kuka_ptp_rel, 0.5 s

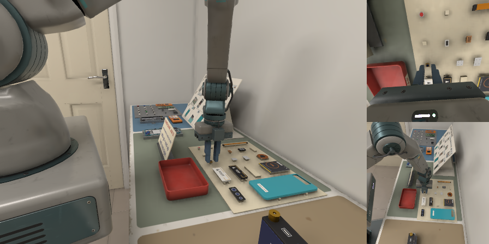R joints 6 52 23 111 -45 26 -25, 513 98 30, 0 0 -100, 97 -26 0, 17. Torso joints 600. Base. Camera 148 -350 323, 48 83 -29, 87 -49 1

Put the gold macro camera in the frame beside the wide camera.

PTP_REL {A1 -0.18, A2 0.45, A3 -0.35, A4 -0.18, A5 -0.20, A6 -0.33, A7 0.11}
GRIP(8.5)
